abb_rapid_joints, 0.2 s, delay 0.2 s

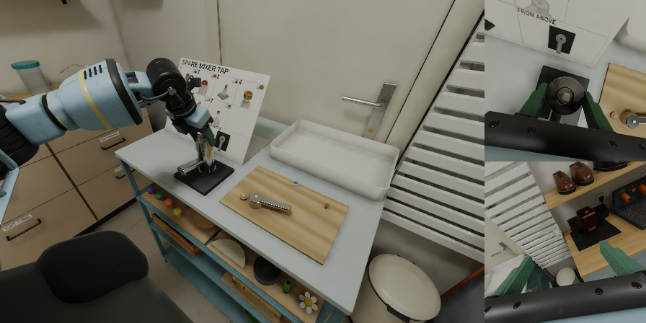R joints 62 87 35 127 82 -94 -134, 380 -453 470, 93 -11 -35, -17 -98 -14, 110. L joints 114 76 -76 102 -103 77 32, 554 467 132, 42 4 -91, 8 -100 -1, 57. Torso joints 368. Base. Head 37 38. Camera 197 52 463, 63 48 -61, 61 -80 0
T_ROB_R: MoveAbsJ [62.1,87.5,35.4,127.2,82.4,-93.7,-133.7], vmax, fine, tool0;
T_ROB_R: g_MoveTo 110.0;
T_ROB_L: MoveAbsJ [113.8,75.8,-75.7,102.5,-102.9,77.3,31.6], vmax, fine, tool0;
T_ROB_L: g_MoveTo 57.1;
Set_torso [368.3];
Set_base [0.0,0.0,0.0];
Set_head [37.3,37.9];

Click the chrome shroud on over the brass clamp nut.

T_ROB_L: MoveAbsJ [113.9,75.8,-75.6,102.4,-102.8,77.5,31.5], vmax, fine, tool0;
T_ROB_L: g_MoveTo 72.5;
Set_base [0.0,0.1,0.0];
